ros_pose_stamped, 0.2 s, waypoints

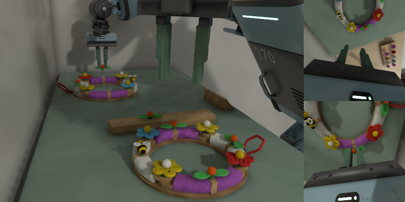R 578 -423 80, 0 1 -100, 99 13 0, 13. L 444 305 220, 1 0 -100, -87 49 -1, 36. Base. Camera 533 656 305, -13 -93 -33, -99 14 2
right_pose: {position: {x: 0.5779, y: -0.4231, z: 0.0803}, orientation: {x: -0.661, y: -0.750, z: -0.003, w: 0.002}}
right_gripper: {position: 0.0131}
left_pose: {position: {x: 0.4436, y: 0.3045, z: 0.2198}, orientation: {x: -0.503, y: 0.865, z: -0.003, w: 0.001}}
left_gripper: {position: 0.0363}
base: {forward: 0.0000, left: 0.0000, turn_left: 0.000}

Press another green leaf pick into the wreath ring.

right_pose: {position: {x: 0.5776, y: -0.4229, z: 0.0800}, orientation: {x: -0.661, y: -0.750, z: -0.003, w: 0.002}}
right_gripper: {position: 0.0000}
